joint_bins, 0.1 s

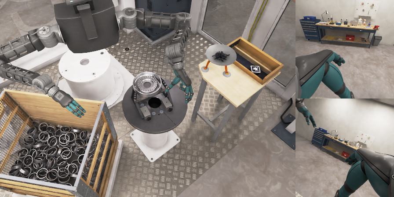R joints 80 81 -84 133 62 -29 43, 485 -173 906, 24 39 -89, 82 41 40, 96, tips 15 -12 123, 21 106 124, 4 106 125, -13 107 122. L joints 79 71 -66 108 62 -66 92, 620 334 973, 34 -47 -81, -77 -64 5, 96, tips 15 13 123, 24 -106 124, 6 -107 125, -10 -40 66. Torso joints 484. Base. Camera 1199 18 1908, -54 15 -83, 31 95 -3

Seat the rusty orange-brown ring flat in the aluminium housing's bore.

128 127 128 127 128 128 128 255 128 128 128 128 128 128 128 128 128 128 128 128 128 127 128 127 128 128 127 255 128 128 128 128 128 128 128 128 128 128 128 128 128 136 107 125
